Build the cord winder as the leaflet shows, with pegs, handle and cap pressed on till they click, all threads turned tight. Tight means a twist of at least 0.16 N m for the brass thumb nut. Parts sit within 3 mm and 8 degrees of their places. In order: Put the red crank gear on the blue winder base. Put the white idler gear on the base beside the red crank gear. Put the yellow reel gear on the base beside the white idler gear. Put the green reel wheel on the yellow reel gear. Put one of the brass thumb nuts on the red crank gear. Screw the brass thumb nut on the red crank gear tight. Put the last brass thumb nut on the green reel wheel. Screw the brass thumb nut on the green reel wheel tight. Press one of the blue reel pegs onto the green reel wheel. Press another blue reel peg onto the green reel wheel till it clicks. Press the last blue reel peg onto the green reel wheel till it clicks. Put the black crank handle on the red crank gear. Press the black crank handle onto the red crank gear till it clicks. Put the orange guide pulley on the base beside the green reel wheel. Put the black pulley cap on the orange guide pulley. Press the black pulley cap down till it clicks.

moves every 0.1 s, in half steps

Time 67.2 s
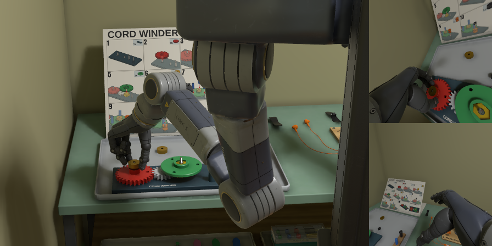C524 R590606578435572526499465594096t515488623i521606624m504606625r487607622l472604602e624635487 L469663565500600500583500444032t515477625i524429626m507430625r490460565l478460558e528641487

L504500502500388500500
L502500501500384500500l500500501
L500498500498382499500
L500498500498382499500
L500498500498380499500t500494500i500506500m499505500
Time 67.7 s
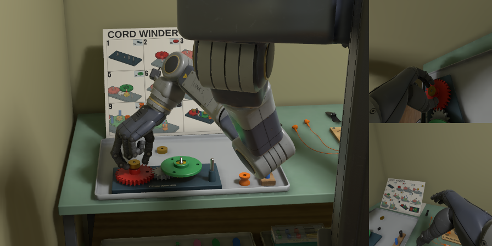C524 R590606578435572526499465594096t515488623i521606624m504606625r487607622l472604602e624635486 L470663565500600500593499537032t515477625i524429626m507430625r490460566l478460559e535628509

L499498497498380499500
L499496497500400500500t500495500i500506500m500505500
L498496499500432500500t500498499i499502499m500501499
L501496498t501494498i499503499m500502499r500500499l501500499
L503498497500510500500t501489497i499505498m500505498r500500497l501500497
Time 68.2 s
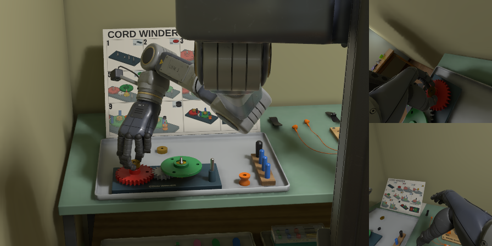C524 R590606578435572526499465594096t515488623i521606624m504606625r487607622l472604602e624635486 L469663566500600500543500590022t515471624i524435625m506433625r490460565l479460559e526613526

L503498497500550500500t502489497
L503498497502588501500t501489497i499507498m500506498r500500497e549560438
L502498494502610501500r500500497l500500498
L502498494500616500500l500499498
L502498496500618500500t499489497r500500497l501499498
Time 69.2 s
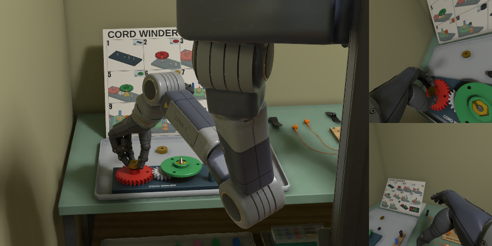C524 R590606578435572526499465594096t515488623i521606624m504606625r487607622l472604602e624635487 L470663565500600499574499433020t516470624i524435625m506434625r490459557l479459552e528641487

L498498495501602498500r500499499l500499499
L497498497501602498500
L499498497501604498500
L499498497501608498500t498490497r500499499
L498498499501612498500t499491498i499506499
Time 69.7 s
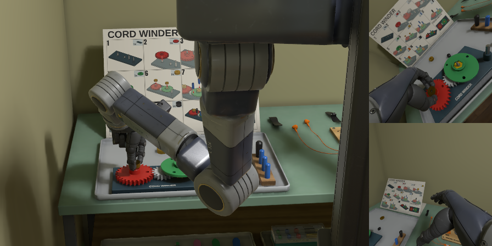C524 R590606578435572526499465594096t515488623i521606624m504606625r487607622l472604602e624635487 L469663565499600499486499401020t515470624i524435625m506434625r490458556l478458551e517639495

L496498498503592499500t500496499i500502499m500502499
L496496498503560499500t501500500i500499500m500499500r500501500
L499496497501530498500t500501500i500498500m500498500
Lt499503500i500497500m500497500
L501498498500502500500t499503500i500497500m500496500
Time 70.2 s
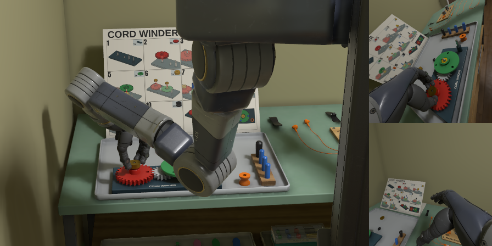C524 R590606578435572526499465594096t515488623i521606624m504606625r487607622l472604602e624635487 L469663565500600500440500420026t516473624i524432625m506432625r490459556l478458551e508634504

Lm500497500
L501498498500498500500t500502500m500499500r500501502l500501501
L501498498500486500500t500502500r500501506l501502505
L502500496500468500500l500501504
L503500497500436500500t499502500l500501503
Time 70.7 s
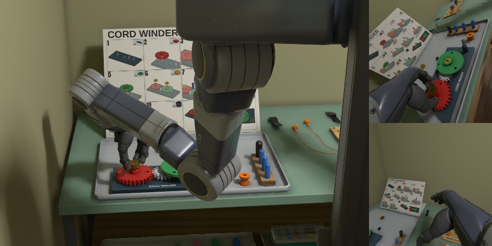C524 R590606578435572526499465594096t515488623i521606624m504606625r487607622l472604602e624635487 L469663565500600500455500411030t516476624i524430625m506430625r490460562l478460555e510635502

L505500498499404502500r500500502l500500502
L504498495499394502500r500500502e560528434
L503496497500396500500r500500502l500500502
L503498499500396500500r500500502
L502500501502398501500r500500502l500500502
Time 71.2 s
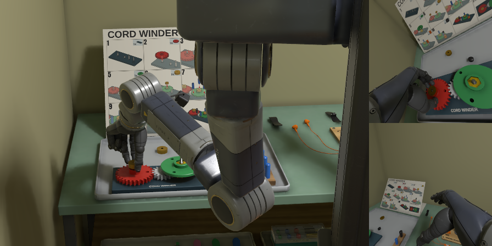C524 R590606578435572526499465594096t515488623i521606624m504606625r487607622l472604602e624635487 L469663564500600499548499412032t515477624i524430625m506430625r490460565l478460558e523642486

L502498501502396501500
L502498501500392500500l501501501
L502498501500388500500l501501501
L502498501500386500500
L503500499498384499500
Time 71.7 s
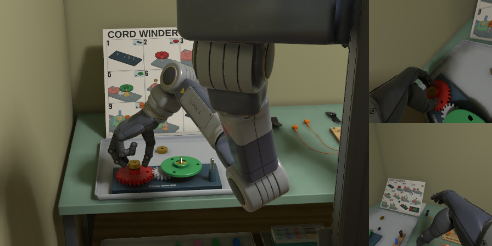C524 R590606578435572526499465594096t515488623i521606624m504606625r487607622l472604602e624635487 L469663565500600501600500495032t515477624i524430625m506430625r490460566l479461560e531638495

L503500499498382499500
L500498500498380499500t500495500i500505500m500504500
L498496499498382499500
L498496499500390500500i500506500m500504500
L499496497500418500500t500499500i499501500m500499500
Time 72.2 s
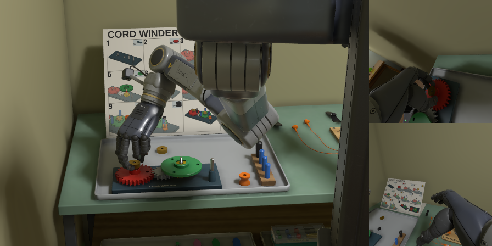C524 R590606578435572526499465594096t515488623i521606624m504606625r487607622l472604602e624635487 L469663566500600500553500585023t515472624i524434626m506433625r490460566l479461560e529619522

L501496498500454500500t500497499i499503499m500501499l500500499
L503498499500496500500t501493498i499504498m500504498r500500498l500500498e499490508
L503498497500534500500m500504499r500500497l501500497e523518481
L504498495500574500500t501496499m500503500
L502498496500602500500t499495499r500500497l501499497
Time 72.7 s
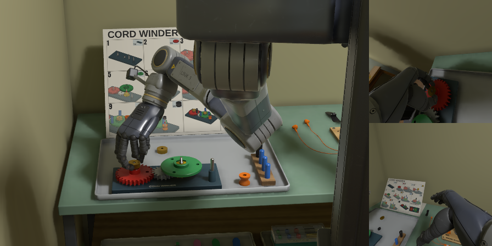C524 R590606578435572526499465594096t515488623i521606624m504606625r487607622l472604602e624635486 L469663565500600500574500568021t516471624i524435625m506434625r490460563l479461557e530620520

L502498496500614500500t499494498i499505499r500500497
L502498496500618500500t499492498m500503499l500500498
L502498496500618500500t499491498i499506499r500500497l500500498
L500500496500616500500m500504499l500500498
L500500496501614498500t498490497i499507498m500505498r500499497l500499498
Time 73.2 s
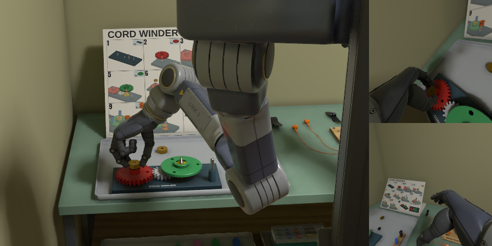C524 R590606578435572526499465594096t515488623i521606624m504606625r487607622l472604602e624635486 L470663565500600499594500466021t516470624i524435625m506434625r491460559l479460553e531638494

L500498496501612498500i499508498
L500498496503608499500l500499499
L498500495503604499500r499499499l500499499e464508487
L498500495501602498500
L497498497501602498500
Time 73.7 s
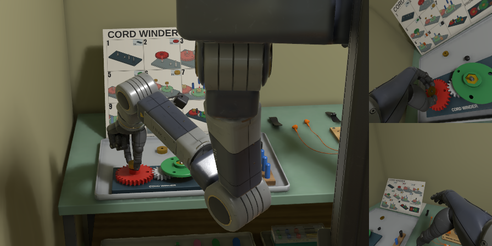C524 R590606578435572526499465594096t515488623i521606624m504606625r487607622l472604602e624635487 L469663565500600499522499403020t515470623i524435625m506434625r490459557l478459551e522642486

L497498497501604498500i499507498r500498499l500499499
L497498497501610498500
L496498498501600498500t500494499i500504499m500503499r500499500
L496498498501572498500t500499500i500501500m500501500r500501501l500501501
L499496497501534498500t500501500i500498500m500498500
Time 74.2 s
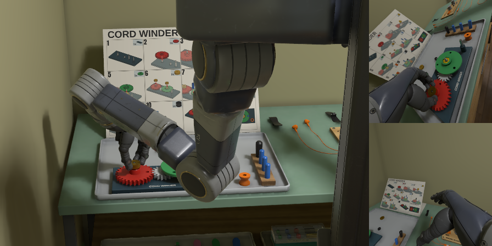C524 R590606578435572526499465594096t515488623i521606624m504606625r487607622l472604602e624635487 L469663565499600500444500417022t516472624i524435626m506434625r490458557l478458551e509636501

L499498497501494498500t499502500i499497500m500497500
L501498498498456499500t499503500i499497500m500496500
L503498497498418499500i500498500m500498500
L503498497500394500500t500501500
L502498496500392500500t500501500i500498500r500501502l501501502
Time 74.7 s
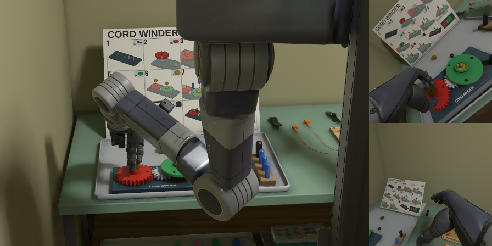C524 R590606578435572526499465594096t515488623i521606624m504606625r487607622l472604602e624635487 L469663565500600499504499400028t515474624i524431625m506431625r490458557l478459552e517640492

L503498497500396500500t500502500r500503503l501502503e540516450
L503500499502398501500m500499501r500501506l501501505
L502500501502398501500r500500504l500501504
L502498501500394500500r500500503l500500503
L502498501498390499500r500500502l500500502
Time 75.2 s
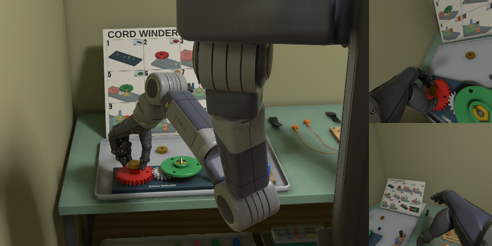C524 R590606578435572526499465594096t515488623i521606624m504606625r487607622l472604602e624635487 L469663565501600500585500447031t515476624i524430626m506429626r490460563l478461557e525642486

L502500501498386499500r500500502
L502500501500384500500r500500502l500500502
L502498501499382502500r500500502
L501498498498380499500i500502500m500502500
L501498498498382499500t500496501i500506500m500506500
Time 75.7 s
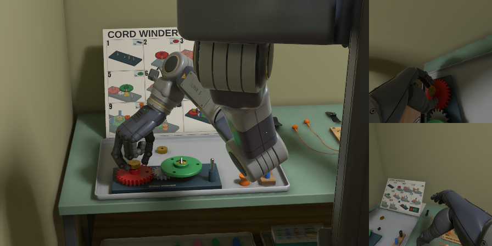C524 R590606578435572526499465594096t515488623i521606624m504606625r487607622l472604602e624635487 L470663565500600501586499551030t515476624i524431626m506431626r490460566l478461560e532630509

L498498499498384499500l501500500
L498496499500406500500t500496500i500505500m500505500
L501496498500438500500t500499499i500502499m500502499
L503496499500480500500t501495498i500503499m500504498r500499499l500500499
L503496499501518498500t501490497i499505498m500506497r500500497l500500497
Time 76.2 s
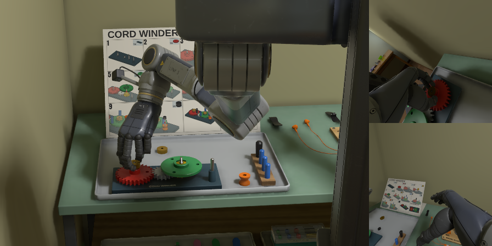C524 R590606578435572526499465594096t515488623i521606624m504606625r487607622l472604602e624635487 L469663566500600500544500590023t515472624i524435625m506434626r490460566l479461559e525615525

L503498497501558498500t501488497i499506498m500507497e533536462
L503498497502592501500r500500497l501500497
L503498497502612501500t500490498r500500497l501499498
L502498496500618500500i499506499r500500497l501499498
L502498496500618500500r500500497l500500498
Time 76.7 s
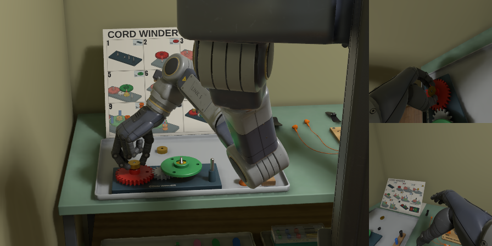C524 R590606578435572526499465594096t515488623i521606624m504606625r487607622l472604602e624635486 L469663565501600500598499518020t516470624i524435625m507434625r491460561l479460555e532631506

L502498496500618500500
L500498496500616500500r500500497l500500498
L500498496502614501500
L500498496502610501500
L500498496500604500500t499490497r499499499l500499499e465510479
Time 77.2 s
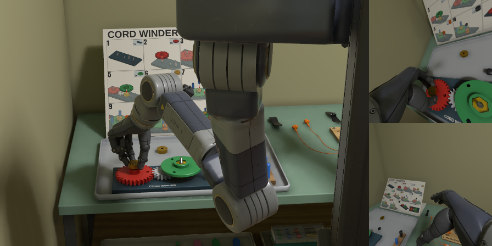C524 R590606578435572526499465594096t515488623i521606624m504606625r487607622l472604602e624635486 L470663565500600499563499423020t516470624i524435626m507434625r491460558l479460553e525642485

L500498496501602498500
L499498497501602498500
L499498497501604498500i499507498r500498499l500499499
L497498497501608498500
L497498497503608499500t499493498i499505499m500505499r500499499
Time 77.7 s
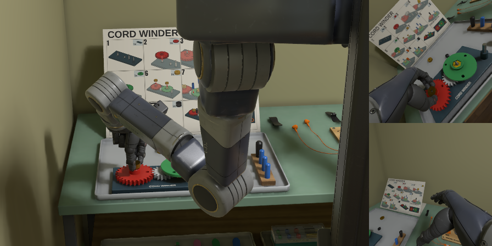C524 R590606578435572526499465594096t515488623i521606624m504606625r487607622l472604602e624635487 L469663565500600499471499404020t515471624i524436625m507435625r490458556l478458551e515639494

L497496497503584499500t500497500i500501500m500502500r500501500
L499496497500554500500t500501500i500499500m500499500l500501501
L499498497500526500500t500502500i500498500m500498500r500501501
Lt500503500i500497500m500496500
Lt500503500i500497500m500496500
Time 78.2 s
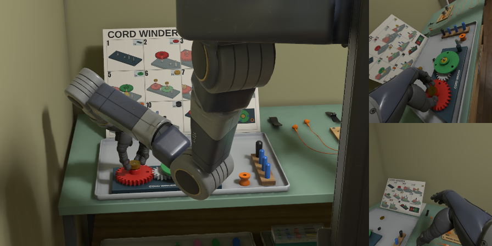C524 R590606578435572526499465594096t515488623i521606624m504606625r487607622l472604602e624635486 L469663565500600500440500420027t516473624i524432626m507431626r490459557l478459552e506635502

hold
L501498498500496500500i500498500r500500502l501500502
L503498499500484500500t499502500r500501504l500500503
L503498499499464502500l500501503
L503500497499430502500r500500505
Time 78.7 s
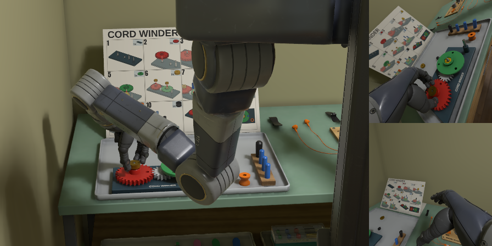C524 R590606578435572526499465594096t515488623i521606624m504606625r487607622l472604602e624635487 L469663565500600500457499410032t515476624i524430626m507429626r490460561l478460555e509636500

L503500497500402500500l501502503
L503498497500392500500r500499503l501501504
L503496497500394500500r500500502l501501503
L503498499502398501500r500500502
L502498501502398501500l500500501e531504483
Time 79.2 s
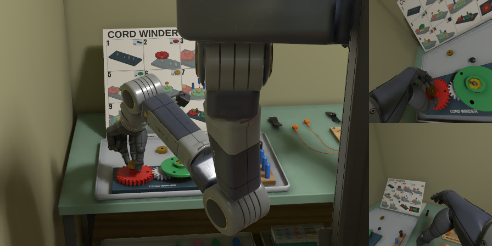C524 R590606578435572526499465594096t515488623i521606624m504606625r487607622l472604602e624635487 L469663564500600500551500414032t515477624i524430626m507429626r490460566l479462559e521643484

L502498501500396500500
L502498501500392500500
L502500501500388500500
L502500501498384499500
L503498499498382499500
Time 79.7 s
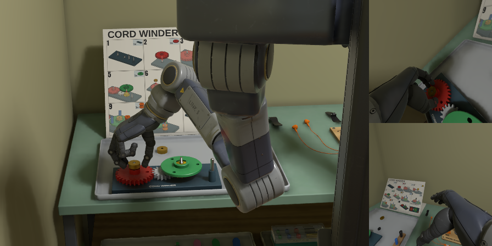C524 R590606578435572526499465594096t515488623i521606624m504606625r487607622l472604602e624635487 L469663565500600501600500500032t515477624i524430626m507429626r490460566l479461560e529638495

L503498499498382499500
L500498500498382499500t500496501i499507500m500506500
L498498499498382499500
L498496499500396500500t500495500m500506500
L501496498500426500500i500503499m500502499
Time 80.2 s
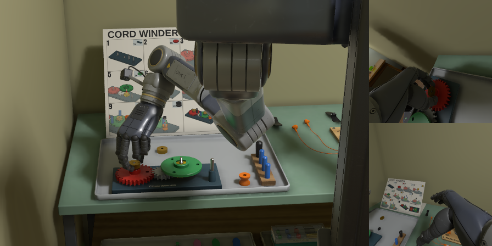C524 R590606578435572526499465594096t515488623i521606624m504606625r487607622l472604602e624635487 L469663566500600500552500585023t515472625i524435626m507433626r490460566l479461560e527619521

L503496499500462500500t501494498i500504498m499503498r500500498l500499499
L503498497500502500500t501490497i499506498m499506497r500500497l501500497
L503498497500540500500t501493498i499505499m499505498l501499497
L503498497500580500500t501493498i499506499m500505499r500500497
L503498497501606498500t500492498r500500497l501500498
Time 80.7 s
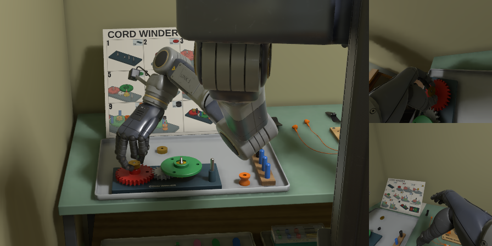C524 R590606578435572526499465594096t515488623i521606624m504606625r487607622l472604602e624635487 L469663566500600500569500572021t516471624i524435626m506434625r490460563l479460557e528623518

L502498496500616500500t499491498i499507498m500505499r500500497l500500498
L502498496500618500500t499490497i499508498m500506498r500500497l500500498
L502498496500618500500t499489497r500500497l500500498
L502498496502616501500l500499498
L502498496503614499500r500499498l500499498
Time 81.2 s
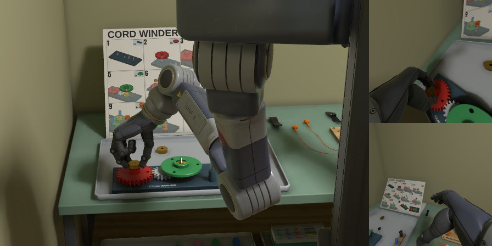C524 R590606578435572526499465594096t515488623i521606624m504606625r487607622l472604602e624635487 L470663565500600499592500462020t516471624i524436626m506435625r491460558l479460553e527640491

L500498496501612498500t499489497l500499498
L500498496500608500500
L500498496502604501500r499499499l500499499
L498498495503602499500
L498498495501602498500e474484552
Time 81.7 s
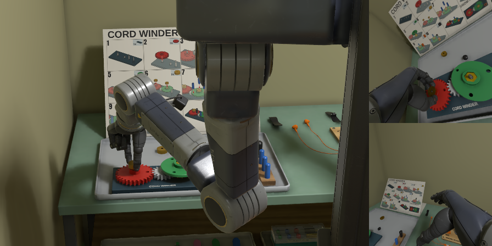C524 R590606578435572526499465594096t515488623i521606624m504606625r487607622l472604602e624635487 L469663565499600499518499402020t516471624i524436626m506435625r490458557l478458551e520642486

L497498497501604498500t499489497r500499499
L497498497501610498500t499490497
L496496498501596498500t499495499i499503499m500502499
L496496498501566498500t501500500i500499500m500499500r500501500
L497496497501524498500t500501500i500498500m500498500
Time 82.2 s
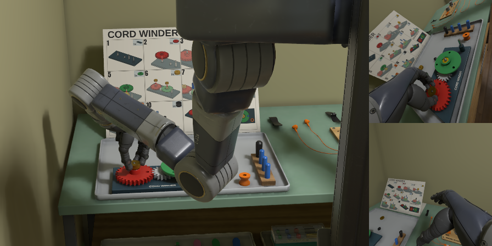C524 R590606578435572526499465594096t515488623i521606624m504606625r487607622l472604602e624635486 L469663565499600500443500418022t516472624i524434626m506434626r490458556l478458551e508636501

L499498497501486498500t499503500i500497500m500497500
L502498496500446500500t499504500i500497500m500496500
L503498497498410499500i500497500
L503498497500394500500
L503498497500394500500i500498500r500501502l500501502
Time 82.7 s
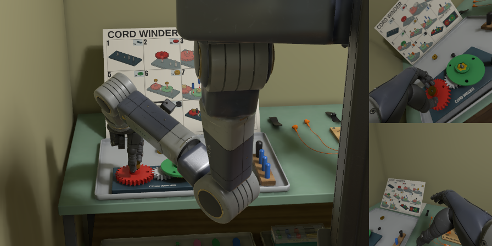C524 R590606578435572526499465594096t515488623i521606624m504606625r487607622l472604602e624635487 L469663565500600499497499400030t515475624i525430626m506430626r490459556l478458551e517641491

L503498499500396500500t500501500r500501506l500501503
L502498501500398500500i499499499l501503504
L502500501500398500500l501501505e529498497
L502500501500394500500r500500502l500500503
L504498502500390500500r500500502l500500503
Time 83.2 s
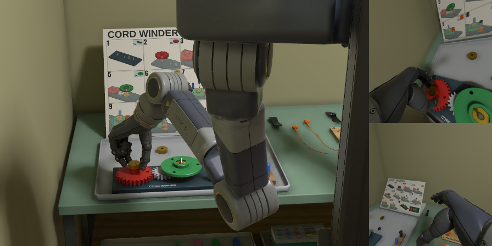C524 R590606578435572526499465594096t515488623i521606624m504606625r487607622l472604602e624635487 L469663565501600500587499450032t515476624i524429625m506429626r490460563l478460557e525642486

L502498501499386502500i500501500r500500502
L502500501499382502500r500500502
L503500499498380499500r500500502l500500501
L501498498499382497500t500497500i500502500m500504499
L498498499498382499500t500496500i500504500m500506499
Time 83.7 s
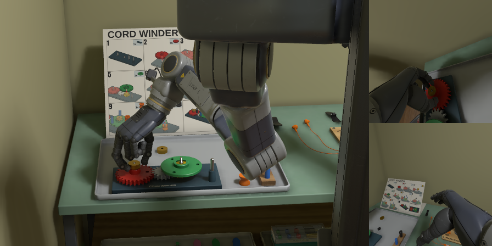C524 R590606578435572526499465594096t515488623i521606624m504606625r487607622l472604602e624635486 L469663565500600501584499554028t515475624i524431625m506431625r490460566l478461559e531629509

L498498499498386499500t500496500m500505500
L501496498500414500500t500496500i500504500m500504500
L501496498500448500500t500501500i500499500m500501500
L501496498500488500500t500497499i500501500m500502499r500500499
L503498499500524500500t501492498i499503499m500504498r500500497l501500497
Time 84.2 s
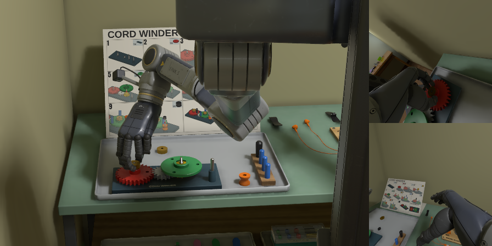C524 R590606578435572526499465594096t515488623i521606624m504606625r487607622l472604602e624635486 L469663566500600500548500588023t515472624i524434625m506433626r490460565l478461559e525616525

L503498497502564501500t500496499i500502500m500503499
L502498496503598499500t500496500i500502500m500504499r500500497
L502498496500614500500t499495499i500503500r500500497l501500498e532574407
L502498496500616500500t499493498i499504499m500505498l501499498
L502500496500616500500t499492498r500500497l500499498
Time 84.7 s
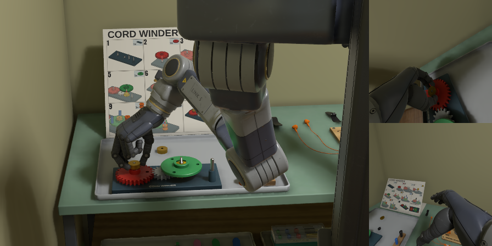C524 R590606578435572526499465594096t515488623i521606624m504606625r487607622l472604602e624635486 L470663565501600500599499513021t516471624i523435625m506434625r490460561l479460555e532633504

L502500496500618500500t499491498i499505499m500506498l500500498
L500498496500616500500t499489497i500505499r500499497l500500498
L500498496500612500500t499490497l500499498
L500500496500608500500
L500500496503604499500r499499498l500499499
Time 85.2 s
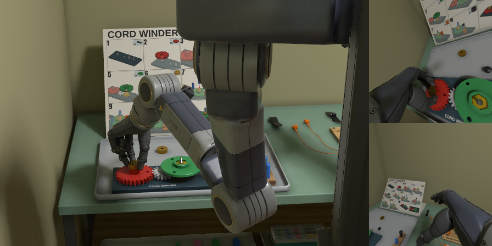C524 R590606578435572526499465594096t515488623i521606624m504606625r487607622l472604602e624635487 L470663565500600499560499420020t516470624i524435625m506434625r490459557l479459552e524642485

L499498497501602498500
L497498497501602498500
L499500497501604498500i499505498r500498499l500499499
L499498497501610498500
L496498498501604498500t499493498i499503499m500504498r500499500
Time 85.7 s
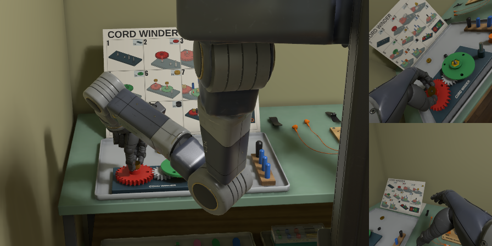C524 R590606578435572526499465594096t515488623i521606624m504606625r487607622l472604602e624635487 L469663565500600499467499406020t515470624i524435625m506435625r490457556l478458551e514639495

L496498498502578501500t500498500i500500501m500501500r500501500l500501501
L499496497502548501500t500501500i500499500m500499500
L501496498500522500500t499502500i500498500m500497500r500501500
L501498498t500503500i500497500m500496500
Lt500503500i500497500
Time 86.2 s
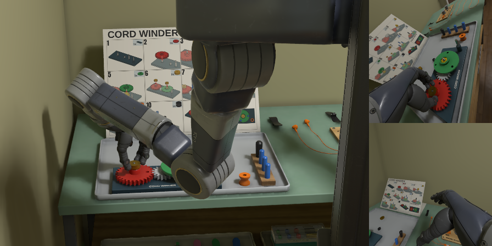C524 R590606578435572526499465594096t515488623i521606624m504606625r487607622l472604602e624635487 L469663565500600500439500420027t516473624i524432625m506431625r490458556l478459552e507635502

Lm500498500r500501502l501500501
L501498498500494500500t499502500m500499500l501502503
L501498498500478500500t499502500r500501506l501503503
L503500497500454500500r500501504l501501505
L503500497499420502500e555526456
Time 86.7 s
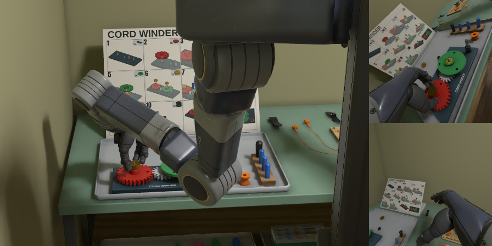C524 R590606578435572526499465594096t515488623i521606624m504606625r487607622l472604602e624635487 L469664565500600499462499408031t515476624i524430625m506430625r490460562l479461556e510637499

L503500497499396502500r500500502
L503498497500392500500r500500502l500500502
L503498497502396501500r500500502
L503498499502398501500r500500502l500500502
L502498501500398500500r500500502
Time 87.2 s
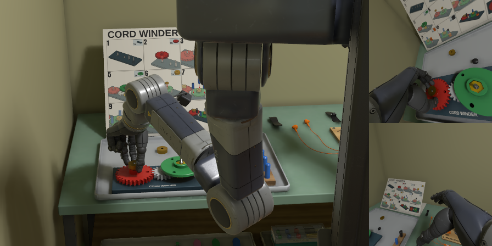C524 R590606578435572526499465594096t515488623i521606624m504606625r487607622l472604602e624635487 L469663564500600500556499417031t515476624i524430625m506430625r490460565l479461559e522642484

L502498501500394500500
L502498501500390500500
L502500501500388500500
L502498501498384499500
L503498499498382499500
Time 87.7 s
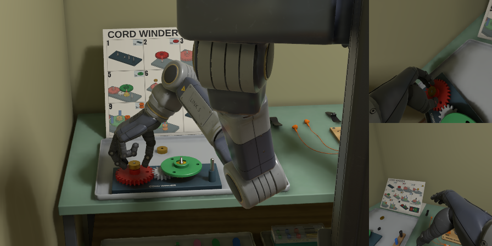C524 R590606578435572526499465594096t515488623i521606624m504606625r487607622l472604602e624635487 L470663565501600501600499506031t515476624i524430625m506430625r490460566l479461560e530637497

L501498498498380499500
L500498500498380499500t500496500i500505500m500505500
L498498499498382499500
L498496499499400502500t500496500i500505500m500505500
L500496500499430502500t500497501i499500500m500500499
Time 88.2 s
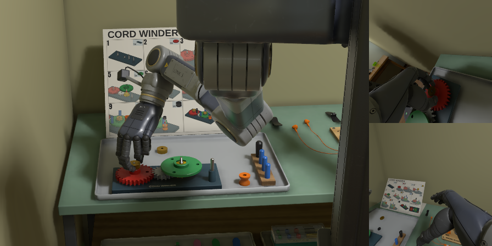C524 R590606578435572526499465594096t515488623i521606624m504606625r487607622l472604602e624635486 L469663566500600500547500588023t515472624i524434626m506433626r490460566l479461560e526618523

Lt499500500i499501500m500502499
L503498497501510498500t500495498i499504499m500505498r500500499l500500498
L504498495501552498500t501490497i499507498m500508498r500500497l501500497e533534468
L503498497502590501500t501488497i499507498
L503498497502612501500t500488497i499507498m500507498r500500497l501499497
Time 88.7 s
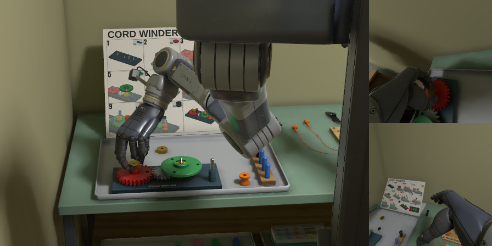C524 R590606578435572526499465594096t515488623i521606624m504606625r487607622l472604602e624635486 L469664565500600500577500563020t516470624i523435625m506435625r490460563l479461557e530622518

L502498496500618500500t500488496i499507498r500500497
L502498496500618500500m500507497l500500498
L502498496500618500500t499488496r500500497l500500498
L502498496502618501500l500500498
L502498496502616501500
